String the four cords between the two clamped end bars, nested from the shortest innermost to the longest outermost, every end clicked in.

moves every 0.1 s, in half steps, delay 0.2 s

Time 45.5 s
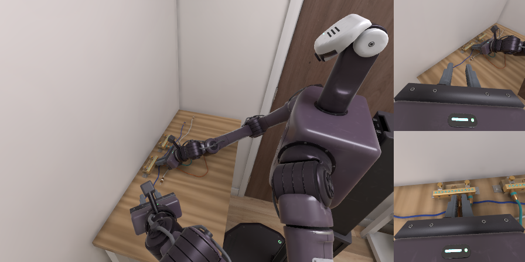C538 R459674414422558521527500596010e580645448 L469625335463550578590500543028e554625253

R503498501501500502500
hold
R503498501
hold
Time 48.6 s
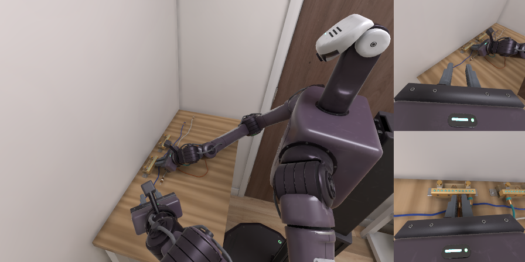C538 R458675414426558534525477594010e571640447 L470624335463550578590500543028e554625253

R487500505466498513500
R490498506468500512500
R491498505479500508500
hold
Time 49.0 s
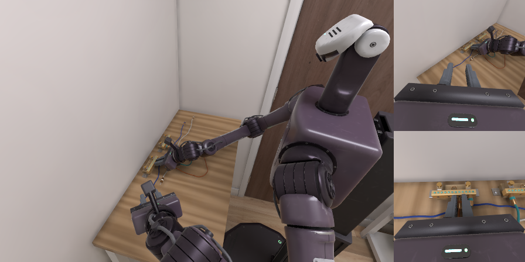C538 R457675414423560522525496597010e578645446 L470624335463550578590500543028e554625253

hold
hold
R496498501500500504510
R500498500500500504507
R502498499
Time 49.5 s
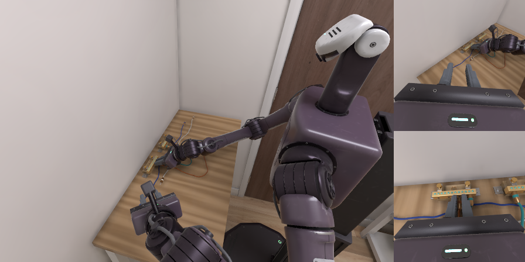C538 R457675414423560521526500597010e579646446 L470624335463550578590500543028e554625253

hold
hold
R503498501
hold
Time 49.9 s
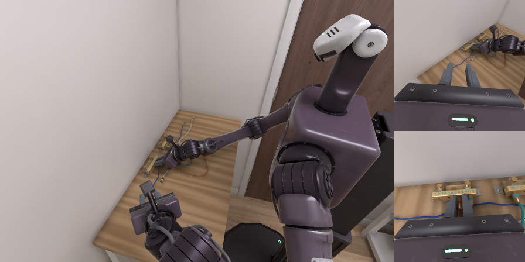C538 R457675414422559520526500597017e579646446 L469625335463550578590500543028e554626253

hold
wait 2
R510498498501500502500
R516498498501500504483
hold
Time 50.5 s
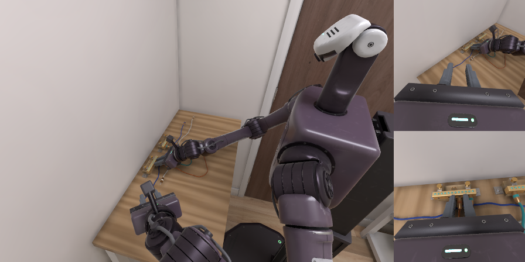C538 R457675414422559520525500597017e580646447 L469625335463550578590500543028e554626253

hold
hold
hold
hold
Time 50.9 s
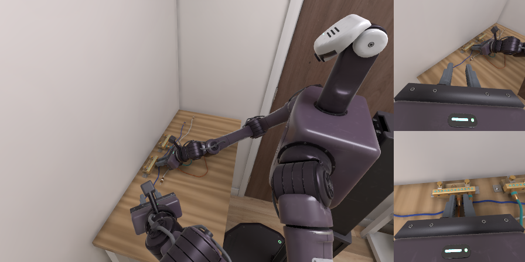C538 R459675414421558521525500597013e581646448 L469625335463550578590500543028e554626253

hold
hold
R498498501485500501500
R494496502469500503500
R493496503464500507500
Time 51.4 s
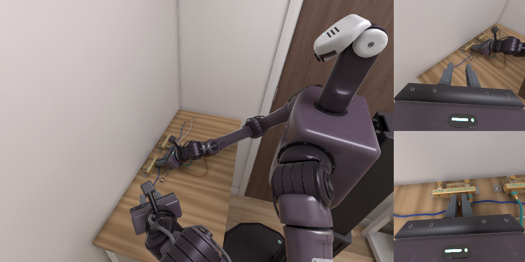C538 R459675414421559518526504597010e582647447 L469625335463550578590500543028e554626253

R493498503471502509500e522522474
R491498504495502504500
R491498504520500497500
R491496504532500494500
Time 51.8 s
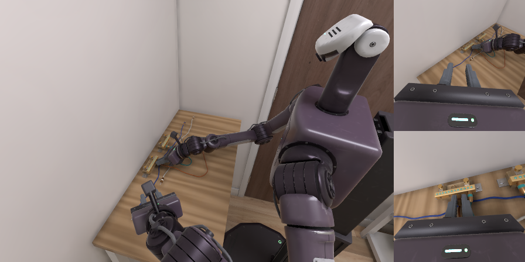C538 R459675414420559509526521594010e586651443 L470624335463550578590500543028e554625253

R490496502534500493500
R491498504534498493500
R491498504534498493500
R491498504534498493500
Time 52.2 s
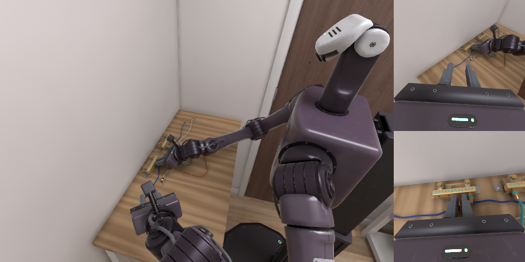C538 R459675414424560524526495596010e578645446 L470624335463550578590500543028e554625253

R494496502530498495500
R494496502506500500500
R494496502479500508500
R495496504466498513500e539536489
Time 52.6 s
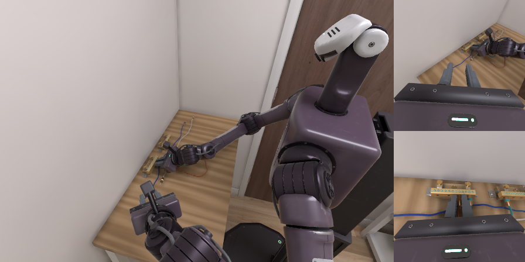C538 R458675414427559534525478594010e572640447 L469625335463550578590500543028e554625253

R495496504468500512500
R495498504479502508500
hold
hold
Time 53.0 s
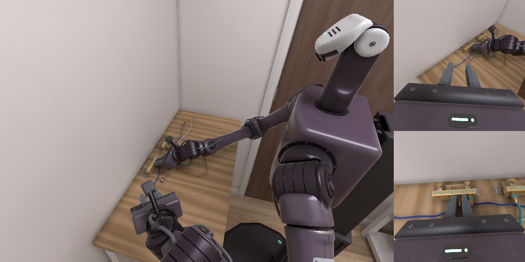C538 R458675414423560521526499597010e579646445 L470624335463550578590500543028e554625253

hold
R501498502
R506498500501500502510
R506498500501500502507
hold
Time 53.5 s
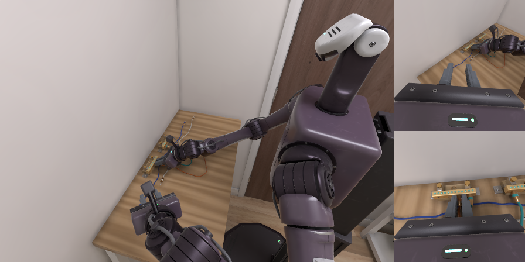C538 R458675414423560521526500597010e580646446 L469625335463550578590500543028e554625253

R506498500
hold
hold
hold
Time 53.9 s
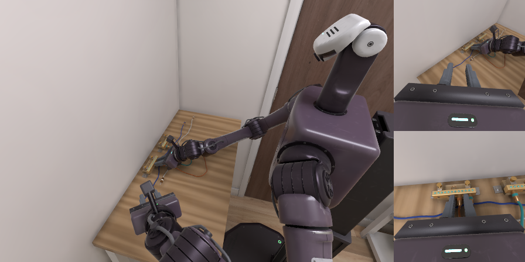C538 R458675414422559521526500597017e580646446 L469625335463550578590500543028e554625253

hold
hold
hold
R508476499
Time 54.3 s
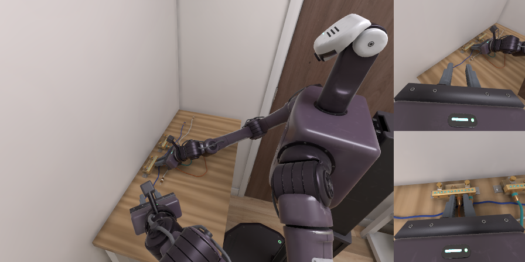C538 R458675414422559521526500597017e580646446 L469625335463550578590500543028e554625253

R515452501500500500511
R536440505500508500500
R563442512500516500500
R586460523500526500500
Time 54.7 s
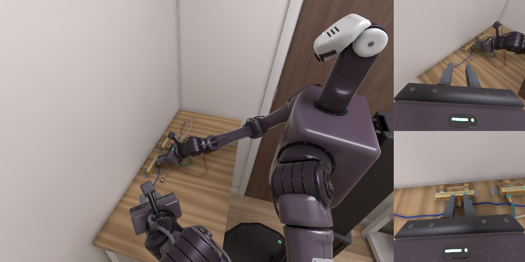C538 R462667414423559523528500596017e581645449 L469625335463550578590500543028e554625253

R601480529500532500500
R607490532499536498500
R609492533499536498500
R609492533499536498500
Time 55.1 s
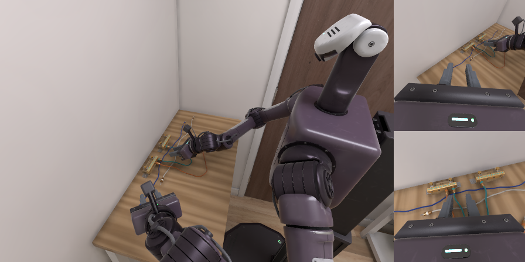C538 R483661419430560539548500588028e581635463 L469625335463550578590500543028e554625253

R608494535499536498500
R597506535499534498500e489444528
R578522534501530497500
R542536527501518497500
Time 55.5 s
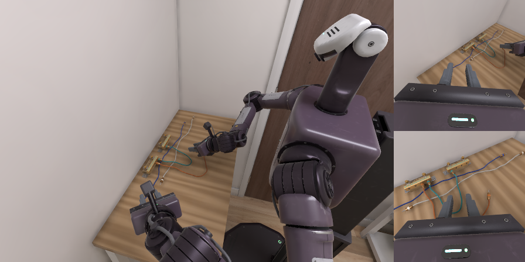C538 R505660427442560555569501573028e579618473 L469625335463550578590500543028e554625253

R510538515
R498524507500502500500
R501508502
hold
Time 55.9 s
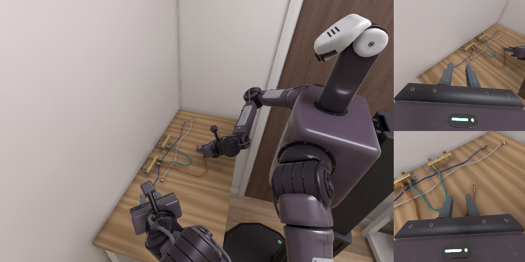C538 R509667431447560559574500567028e579618474 L469625335463550578590500543028e554625253

hold
R510490505500502500500
R516486513500504500500
R513508544500510500500
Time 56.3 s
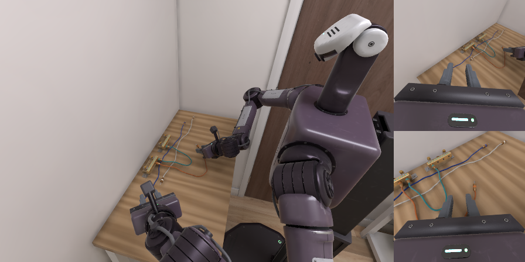C538 R510667431447560560575500566028e579617474 L469625335463550578590500543028e554625253

R508536572500514500500
R507540568500512500500
R505528547500508500500
R505514524
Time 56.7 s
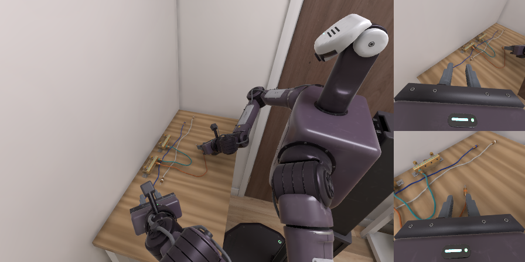C538 R512672443452561564580500560028e586619478 L469625335463550578590500543028e554625253

R503502507500502500500
hold
hold
R497518510500500500491
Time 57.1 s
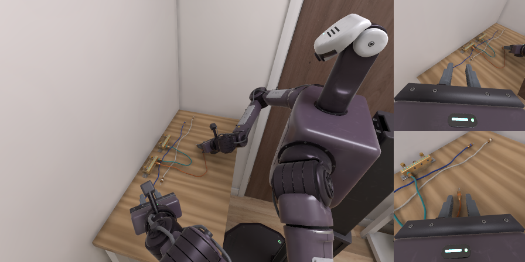C538 R512673446454561565581500558028e588619478 L469625335463550578590500543028e554625253

R490534519
R485532523499500503500
R485522523
R491510516
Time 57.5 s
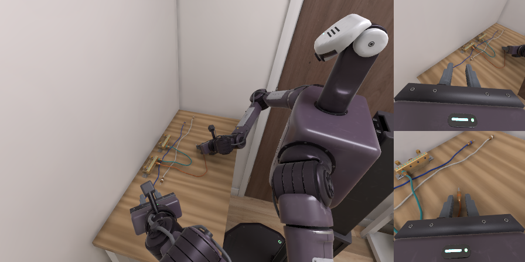C538 R509679449454561565581500558019e590622477 L469625335463550578590500543028e554625253

hold
hold
R501500502500500500481
hold
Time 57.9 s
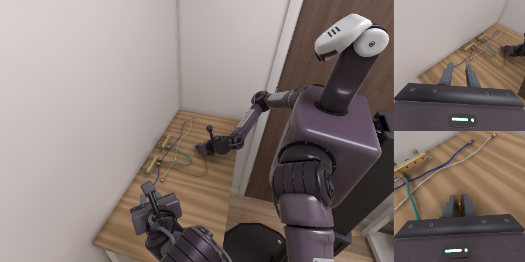C538 R508680451454561565581500558019e591624477 L469625335463550578590500543028e554625253

R503500501
hold
hold
hold
